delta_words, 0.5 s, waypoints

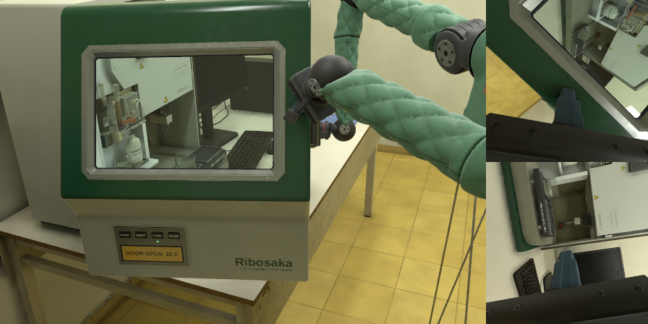R 143 654 1742, -99 3 11, -4 -100 -7, 0. L 112 354 1091, -23 55 80, -48 -78 39, 0. Camera 879, -2 41 91, 100 4 0

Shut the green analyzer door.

R right 0 open 1 L right 41 away 125 cw 2 open 1
